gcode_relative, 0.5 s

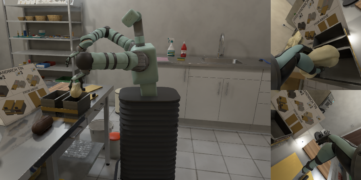R 520 -101 241, 0 0 -100, 100 0 0, 81, tips 13 -10 103, 18 89 104, 3 90 105. L 443 151 140, 0 0 -100, -92 -39 0, 36, tips 13 -17 104, 17 -67 105, 3 -66 106. Base. Camera 90 1442 538, -1 -96 -29, -100 1 2

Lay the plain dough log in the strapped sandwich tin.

T2 G91 G1 X0.4 Y-0.7 Z-60.4 A0.0 B0.0 C0.0 S20.4
T2 M100 (thumb) 0.8 -1.2 0.0
